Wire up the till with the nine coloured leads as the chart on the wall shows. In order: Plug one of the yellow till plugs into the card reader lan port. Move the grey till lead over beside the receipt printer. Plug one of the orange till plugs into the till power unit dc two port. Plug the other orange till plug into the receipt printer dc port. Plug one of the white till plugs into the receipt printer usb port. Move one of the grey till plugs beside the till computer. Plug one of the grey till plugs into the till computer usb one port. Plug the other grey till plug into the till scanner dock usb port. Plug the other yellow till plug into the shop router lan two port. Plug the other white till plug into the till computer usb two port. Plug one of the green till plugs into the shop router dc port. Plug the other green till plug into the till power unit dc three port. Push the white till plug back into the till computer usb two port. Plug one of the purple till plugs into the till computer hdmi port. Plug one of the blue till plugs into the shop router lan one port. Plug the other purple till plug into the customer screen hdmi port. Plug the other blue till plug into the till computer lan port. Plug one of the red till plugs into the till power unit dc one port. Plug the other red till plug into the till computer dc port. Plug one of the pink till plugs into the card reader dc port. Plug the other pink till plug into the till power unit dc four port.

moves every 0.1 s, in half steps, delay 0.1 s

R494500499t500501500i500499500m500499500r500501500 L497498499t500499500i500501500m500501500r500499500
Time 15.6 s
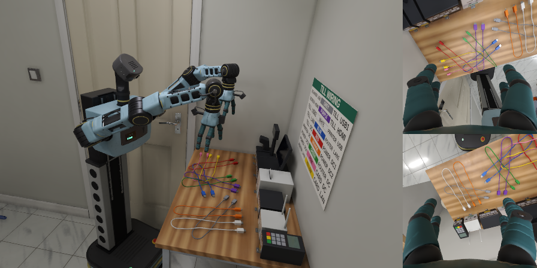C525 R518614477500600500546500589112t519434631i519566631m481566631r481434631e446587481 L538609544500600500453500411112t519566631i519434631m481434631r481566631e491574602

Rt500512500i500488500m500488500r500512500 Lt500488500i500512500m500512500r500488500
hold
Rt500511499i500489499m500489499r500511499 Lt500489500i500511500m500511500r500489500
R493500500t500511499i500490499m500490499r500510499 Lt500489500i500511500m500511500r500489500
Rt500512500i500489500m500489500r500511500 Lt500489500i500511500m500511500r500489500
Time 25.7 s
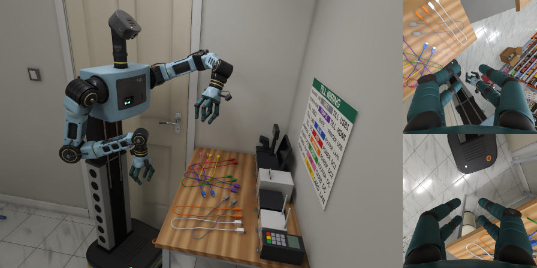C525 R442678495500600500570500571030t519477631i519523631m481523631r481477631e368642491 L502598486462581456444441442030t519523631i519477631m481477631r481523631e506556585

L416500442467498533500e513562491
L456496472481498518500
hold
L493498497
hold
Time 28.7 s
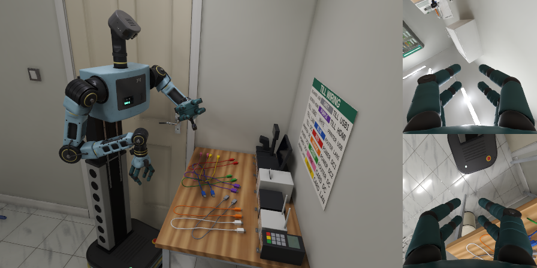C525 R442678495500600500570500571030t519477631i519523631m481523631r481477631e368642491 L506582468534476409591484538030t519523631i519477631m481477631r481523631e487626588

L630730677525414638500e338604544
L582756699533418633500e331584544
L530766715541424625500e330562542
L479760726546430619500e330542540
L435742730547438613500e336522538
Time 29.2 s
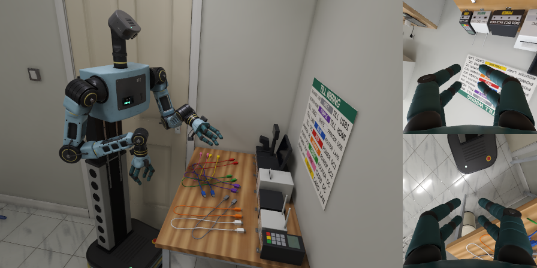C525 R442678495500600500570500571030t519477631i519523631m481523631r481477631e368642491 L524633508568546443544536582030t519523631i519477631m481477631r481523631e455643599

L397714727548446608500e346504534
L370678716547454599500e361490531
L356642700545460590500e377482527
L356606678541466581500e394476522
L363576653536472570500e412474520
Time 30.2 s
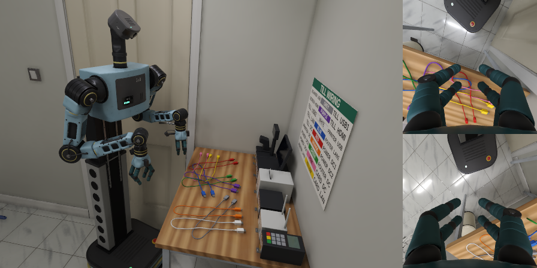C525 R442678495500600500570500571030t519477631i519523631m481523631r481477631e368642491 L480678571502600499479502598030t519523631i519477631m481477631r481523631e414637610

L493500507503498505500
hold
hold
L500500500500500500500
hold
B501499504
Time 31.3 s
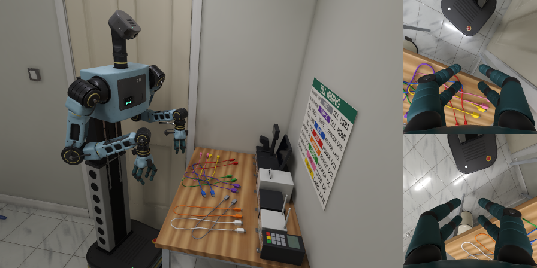C525 R447678496500600500565500576030t519477631i519523631m481523631r481477631e376642485 L479678575500600500471500596030t519523631i519477631m481477631r481523631e411637607

B515491555
B517491563
B519490569
B520489573
B521489577
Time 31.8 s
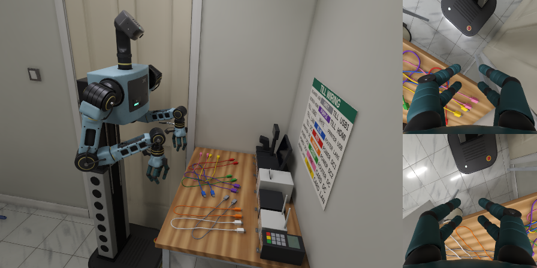C525 R464678500500600500546500589030t519477631i519523631m481523631r481477631e398642473 L477678585500600500451500587030t519523631i519477631m481477631r481523631e403637600

B522488580
B523488582
B523488583
B523488583
B522488582
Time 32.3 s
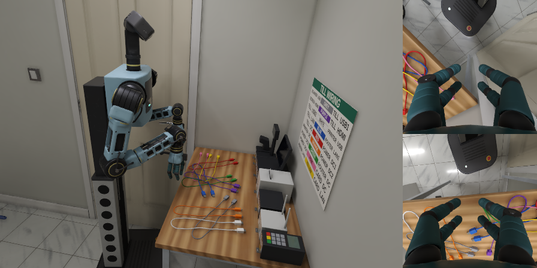C525 R485678511500600500518500598030t519477631i519523631m481523631r481477631e430642466 L472678596500600500427500568030t519523631i519477631m481477631r481523631e397637589

B522488579
B521489575
B519490570
B517490565
B516491559
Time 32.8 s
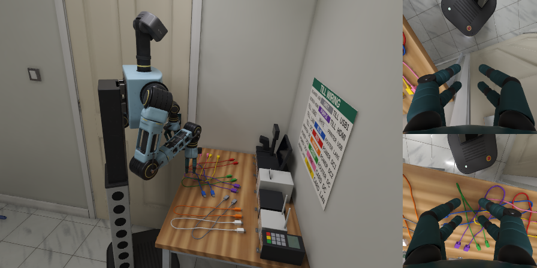C525 R500678527500600500490500599030t519477631i519523631m481523631r481477631e459642468 L465678605500600500411500545030t519523631i519477631m481477631r481523631e394637577

B514492552
B512493543
B509494535
B507496526
B504498517
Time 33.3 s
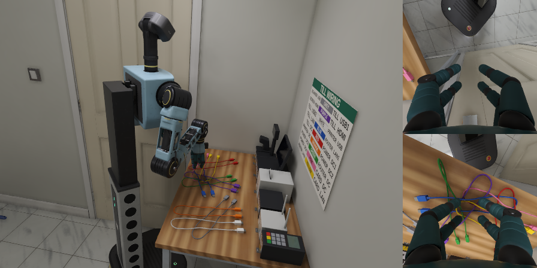C525 R507678538500600500473500596030t519477631i519523631m481523631r481477631e475642472 L459678609500600500404500530030t519523631i519477631m481477631r481523631e394637571

hold
hold
hold
hold
hold
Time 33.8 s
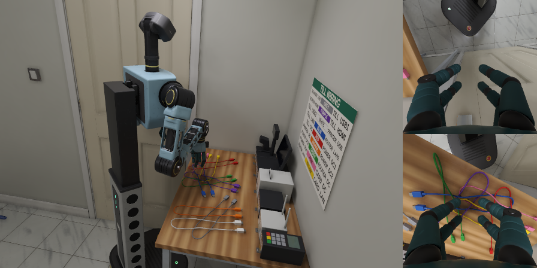C525 R507678540500600500471500596030t519477631i519523631m481523631r481477631e476642473 L458678609500600500404500528030t519523631i519477631m481477631r481523631e394637570

hold
R513500523500486500500
R530502550500470500500
R554504584500450500500
R570506612500436500500
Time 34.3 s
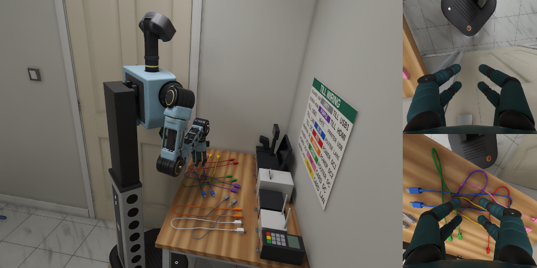C525 R510678544500600500462500593030t519477631i519523631m481523631r481477631e482644479 L458678609500600500404500528030t519523631i519477631m481477631r481523631e394637570

R582506628500426500500
R586506638503420501500
R587504639503418501500e602468619
R586504638503418501500
R585508636504420499500
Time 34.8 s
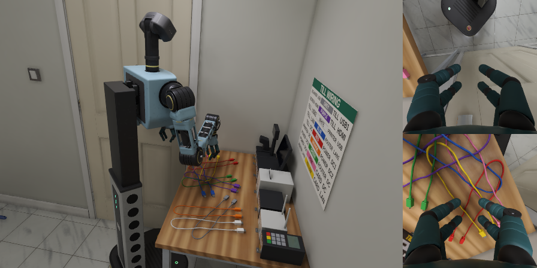C525 R529680574499600499417500556030t519477631i519523631m481523631r481477631e505640503 L458678609500600500404500528030t519523631i519477631m481477631r481523631e394637570

R579514628503424498500
R562530596503442498500
R541540562503462498500
R519534528503480498500
R507520510
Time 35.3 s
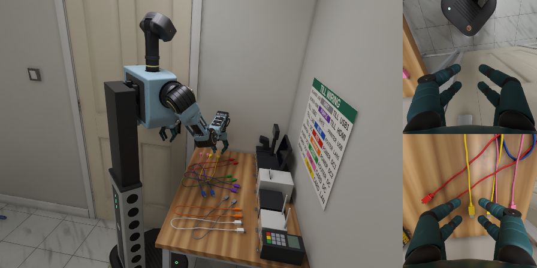C525 R540686592500600498402500522030t519477631i519523631m481523631r481477631e515629521 L458678610500600500404500528030t519523631i519477631m481477631r481523631e394637570

hold
hold
hold
hold
R493522497501498502500
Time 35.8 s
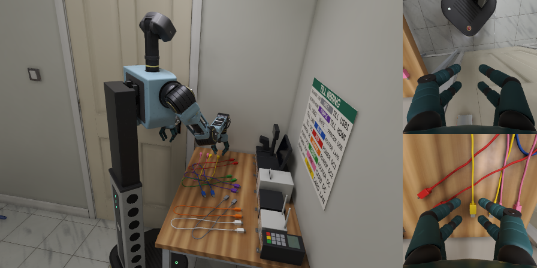C525 R541688593500600499402500519030t519477631i519523631m481523631r481477631e515629521 L458678609500600500404500528030t519523631i519477631m481477631r481523631e394637570

R488544496501496502500
R488560496
R492558498502498499500
R496542498
hold
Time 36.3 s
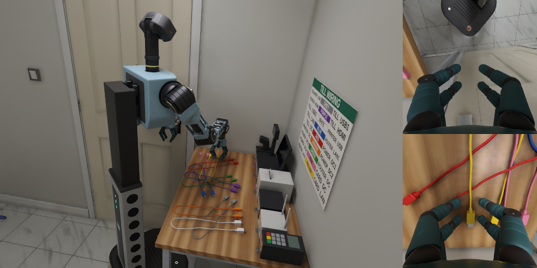C525 R539698593500600500402500518030t519477631i519523631m481523631r481477631e513629522 L458678609500600500404500528030t519523631i519477631m481477631r481523631e394637570

hold
hold
hold
Rt500505500i500495500m500495500r500505500
Rt500506500i500494500m500486497r500514497
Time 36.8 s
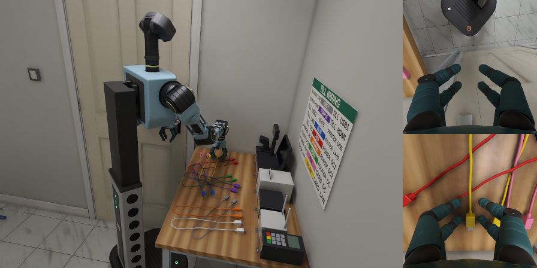C525 R539698593500600500402500517028t519477631i519522631m481522631r481478631e513629522 L458678609500600500404500528030t519523631i519477631m481477631r481523631e394637570

Rm500484495r500516495
Rm500484494r500516494
Rm500484493r500516493
hold
hold
hold
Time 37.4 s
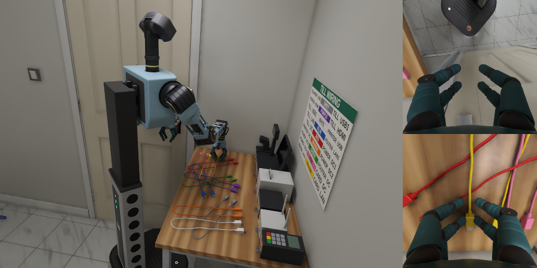C525 R539698593501600500402501517019t519482631i519517631m481514630r481486630e513629522 L458678609500600500404500528030t519523631i519477631m481477631r481523631e394637570

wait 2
R497498499
R497476499
R495448496501498502500
R479420480500488500500
R459404462500474500500
R435410441500458500500
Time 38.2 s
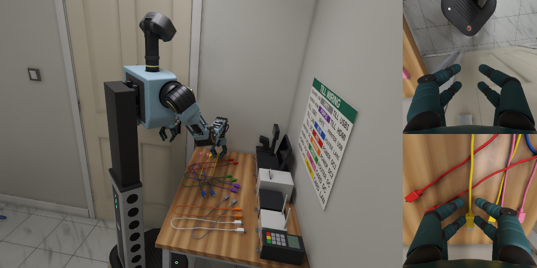C525 R538690592500600500401500514018t519483631i519517631m481514630r481486630e514631517 L458678610500600500404500528030t519523631i519477631m481477631r481523631e394637570

R420424427498448501500
R418444428498450501500e489530432
R431460439497458502500e489522449
R455476460497472502500
hold
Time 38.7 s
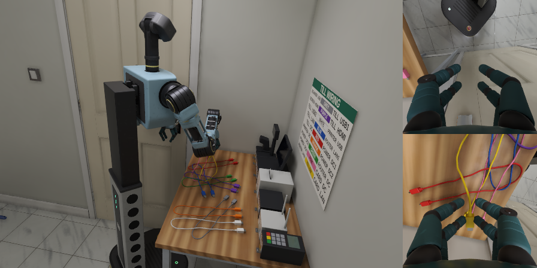C525 R524676579501600501401501483018t519483631i519517631m481514630r481486630e512637504 L458678609500600500404500528030t519523631i519477631m481477631r481523631e394637570

R492496491
hold
hold
hold
Rt500513498i500487497
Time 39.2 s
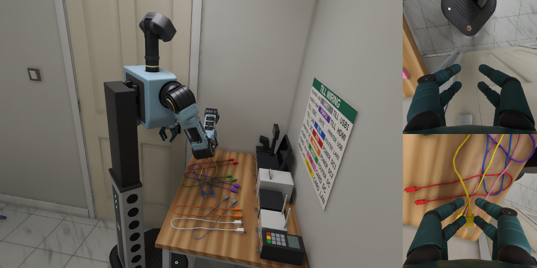C525 R522675578500600500402500479018t519483631i519517631m481514630r481486630e512637504 L458678609500600500404500528030t519523631i519477631m481477631r481523631e394637570

hold
Ri500488497
hold
hold
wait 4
B498499497
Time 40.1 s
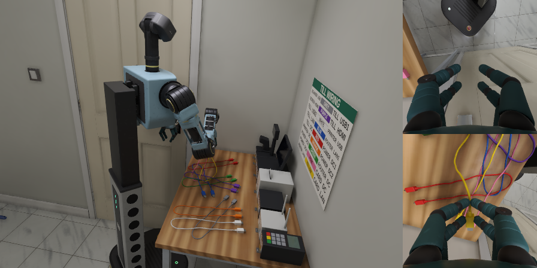C525 R522675578500600500402500479000t519493630i519508630m481514630r481486630e512637504 L458678609500600500404500528030t519523631i519477631m481477631r481523631e394637570

B494496486
R498498497 B488492471
B481487456
B475484444
B471482435
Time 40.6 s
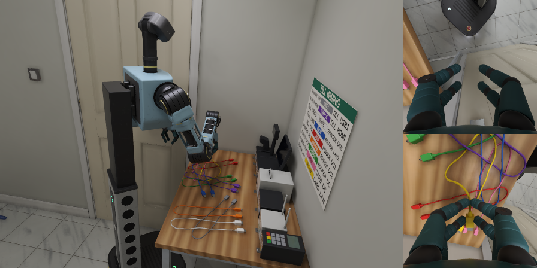C525 R524676559500600500400500491000t519493630i519508630m481514630r481486630e505637486 L464678598500600500408500539030t519523631i519477631m481477631r481523631e395637567

B468481429
B467480427
B468480428
B470482433
B474484441
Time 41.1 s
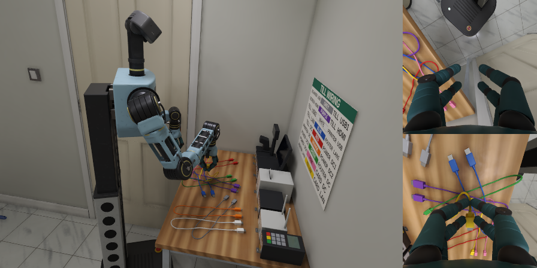C525 R519675518500600500401500517000t519493630i519508630m481514630r481486630e482637453 L471678571500600500421500562030t519523631i519477631m481477631r481523631e397637560

B479487452
B486490466
B492495482
hold
hold
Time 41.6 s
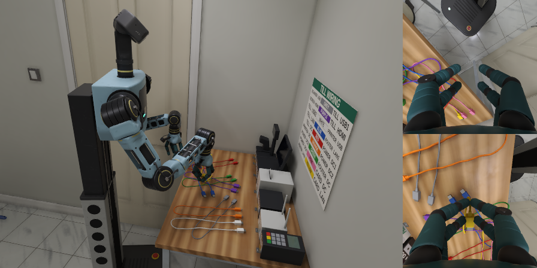C525 R514675502500600500404500527000t519493630i519508630m481514630r481486630e470637442 L472678560500600500429500570030t519523631i519477631m481477631r481523631e398637556

hold
hold
hold
hold
hold
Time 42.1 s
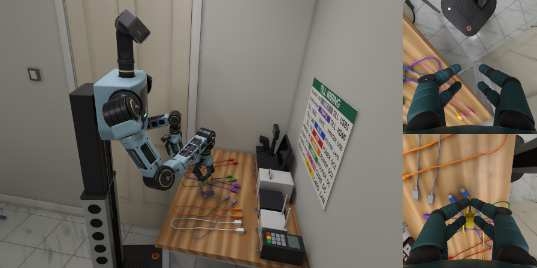C525 R514675502500600500404500527000t519493630i519508630m481514630r481486630e471637442 L473678561500600500428500570030t519523631i519477631m481477631r481523631e398637557

hold
Lt500511500i500508500m500508500r500510500
Lt500529500i500516495m500516495r500518501
Lt500526501i500516494m500516494r500518501
Lt500526499i500516494m500516494r500518500
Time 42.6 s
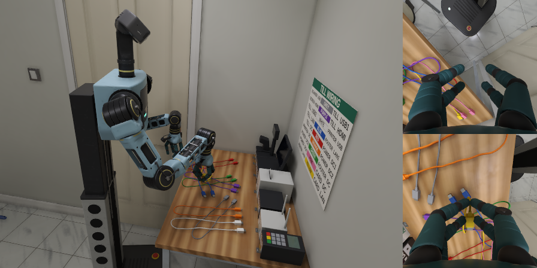C525 R514675503500600500404500527000t519493630i519508630m481514630r481486630e471637442 L473678561500600500428500570041t519546632i519489628m481489628r481537632e398637556

Lt500526494i500515492m500515492r500518498
Lt500526491i500515491m500515491r500518497
Lt500522491i500514491m500514491r500518496
Lt500515493i500510492m500510492r500518495
Lt500512494i500507493m500507493r500514496
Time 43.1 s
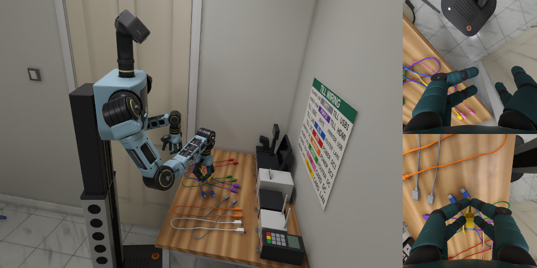C525 R514675503500600500404500527000t519493630i519508630m481514630r481486630e471637442 L473678561500600500428500570056t519582622i519509617m481509617r481562628e398637556

Lt500511493i500504494m500504494r500511496
Lt500507495r500508497
Lr500507497
Lr500506498
Lr500505499
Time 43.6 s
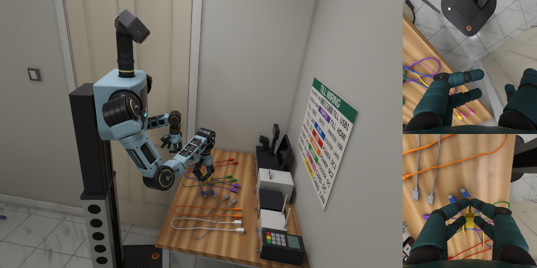C525 R514675503500600500404500527000t519493630i519508630m481514630r481486630e471637442 L473678561500600500428500570063t519592615i519513611m481513611r481576624e398637556

Lr500505499e500500522
Lr500505498e501498568
Lr500506497e504492611
Lr500507496e512484637
Lr500506496e521474646
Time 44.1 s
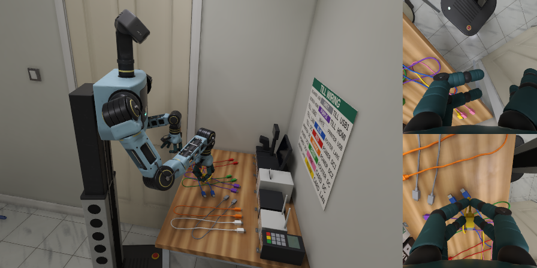C525 R514675502500600500404500527000t519493630i519508630m481514630r481486630e471637442 L473678561500600501428500570063t519592615i519513611m481513611r481584621e398636571

L497500499r500506496e533464645
Lr500506496e543454643
Le553444636
Le562436628
Le568430616
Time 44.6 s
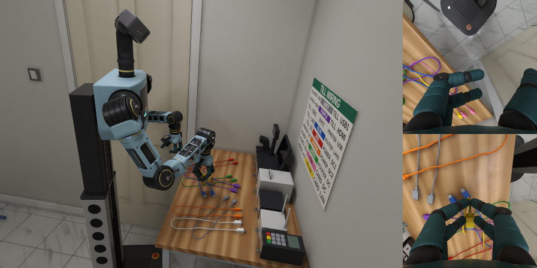C525 R514675503500600500404500527000t519493630i519508630m481514630r481486630e471637442 L473678561500600501428500570063t519592615i519513611m481513611r481592615e407627599

Le575424604
Lr500500499e577422590
Le577422576
Le572426562
Le566430549
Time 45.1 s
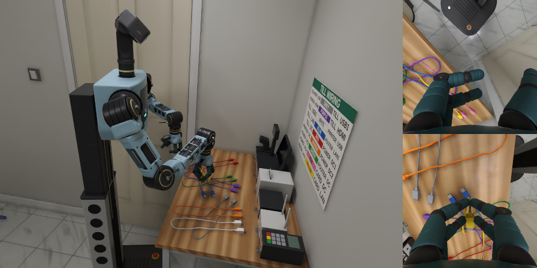C525 R514675503500600500404500527000t519493630i519508630m481514630r481486630e471637442 L473678561500600501429500570063t519592615i519513611m481513611r481592615e423613617

Le559438537
Le554444528
Le546452521
L503498498498494501500e542466512
L518498490499480503500e539494500
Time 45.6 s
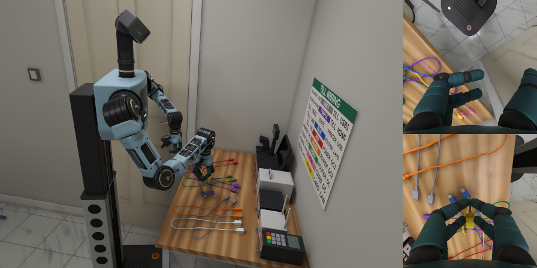C525 R514675503500600500404500527000t519493630i519508630m481514630r481486630e471637442 L473678561500600500428500569063t519592615i519513611m481513611r481592615e433602622

L539500483502460503500
L563500471505436507500
L581502463505420507500
L592500458504410509500
L596500456502404510500
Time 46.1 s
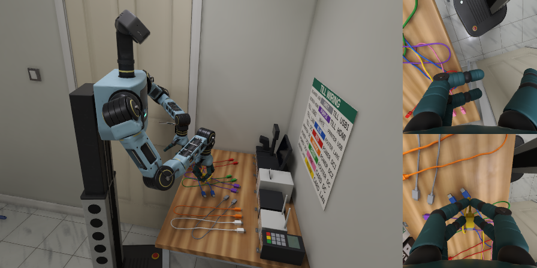C525 R514675503500600500404500527000t519493630i519508630m481514630r481486630e471638442 L486679556495600502406495532063t519592615i519513611m481513611r481592615e444612616

L596500456501402509500
L596502456500402510500
L597502457498404508500
L595502458497404509500
L595500458496404508500
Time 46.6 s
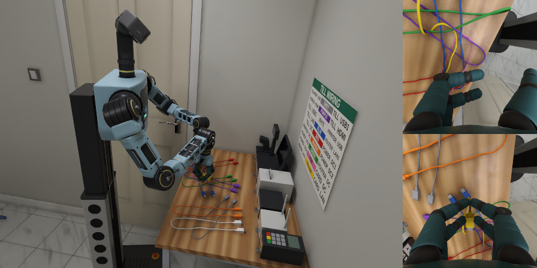C525 R514675503500600500404500527000t519493630i519508630m481514630r481486630e471638442 L506679547487599495408486464063t519592615i519513611m481513611r481592615e456623601

L595500458495402506500
L595502458493402505500e546514436
L594502459493402505500
L595502461492402503500
L593510462491404501500
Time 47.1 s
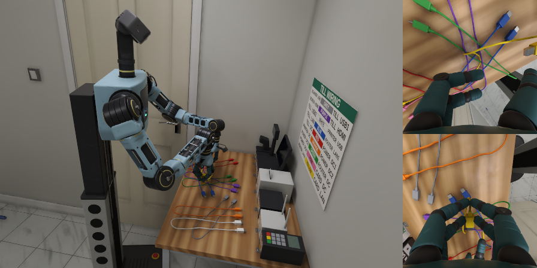C525 R514675503500600500404500527000t519493630i519508630m481514630r481486630e471637442 L528680537490598481460478411063t519592615i519513611m481513611r481592615e466626587

L589530463492410498500
L573552469492424498500
L547566480496450498500
L522570490
L506568498
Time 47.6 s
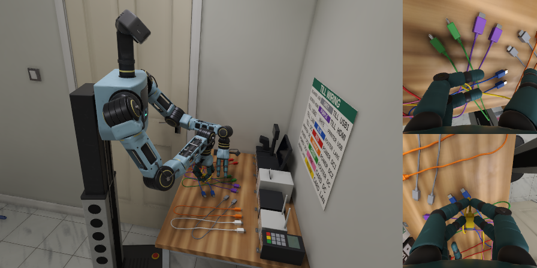C525 R514675502500600500404500527000t519493630i519508630m481514630r481486630e471637442 L540689532498597474499474403063t519592615i519513611m481513611r481592615e471628576

L498566501
L497566502
L497564502
L498558501501500497500
L498546501
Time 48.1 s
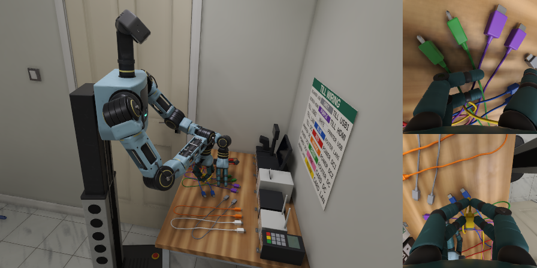C525 R514675503500600500404500527000t519493630i519508630m481514630r481486630e471637442 L540703532499597474499474403063t519592615i519513611m481513611r481592615e471629571

L497528499
hold
hold
hold
hold
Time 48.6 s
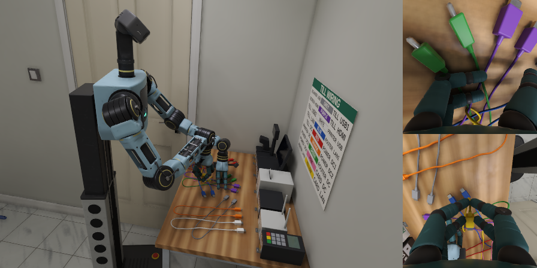C525 R514675503500600500404500527000t519493630i519508630m481514630r481486630e471637442 L540705532500597474499474403060t519592615i519516606m481516607r481592615e471629570

R501474502514498495500
R503446505529494492500
R506414508545490488500
R507394510557488487500
R511382512563486486500e477506467
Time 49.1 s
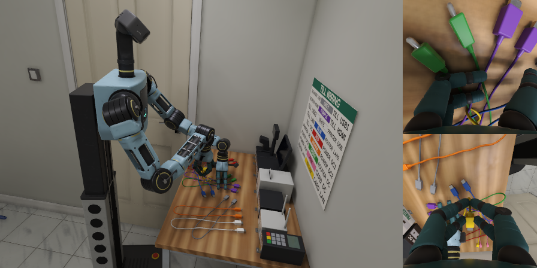C525 R515664505505598521403500523000t519493630i519508630m481514630r481486630e469638437 L540705532500597474499474403060t519592615i519516606m481516606r481592615e471629570

R511376512564486487500e477506474
R510374510560486488500e486504487
R506374508552488491500e497502499
R505372507546490493500e510498510
R505372507540492494500e528488505
